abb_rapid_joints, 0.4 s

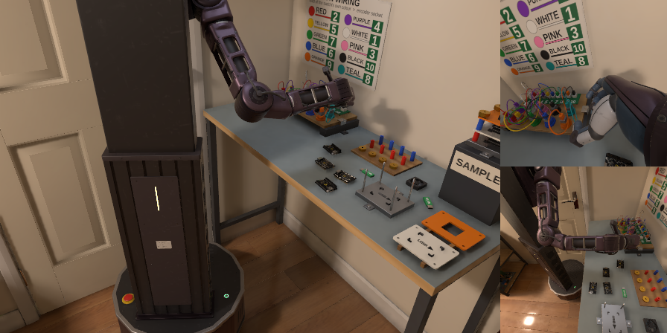R joints -44 17 76 92 98 -53 3, 137 -563 968, 76 29 -58, 38 -93 2, 29, tips 12 11 91, 13 68 91, 5 36 62, -8 34 55, -18 33 50. Torso joints 767. Base. Camera -1058 -228 1446, 85 -4 -53, -4 -100 1
MoveAbsJ [-43.6,16.7,75.8,92.4,98.4,-53.1,3.1], vmax, fine, tool0;
g_MoveTo 28.8;
Set_thumb [12.4,10.9,90.7];
Set_index [13.1,68.2,91.4];
Set_middle [5.4,36.4,62.3];
Set_ring [-8.4,33.8,55.3];
Set_little [-18.0,32.6,49.7];
Set_torso [767.3];
Set_base [0.0,0.0,0.0];

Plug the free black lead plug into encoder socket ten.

MoveAbsJ [-41.7,2.6,71.4,100.0,96.0,-51.0,-3.1], vmax, fine, tool0;
g_MoveTo 28.4;
Set_thumb [12.6,11.0,90.6];
Set_index [13.1,68.3,91.5];
Set_middle [5.4,36.6,61.9];
Set_ring [-8.5,33.7,55.4];
Set_little [-17.7,32.7,49.5];
Set_base [0.1,0.0,0.0];
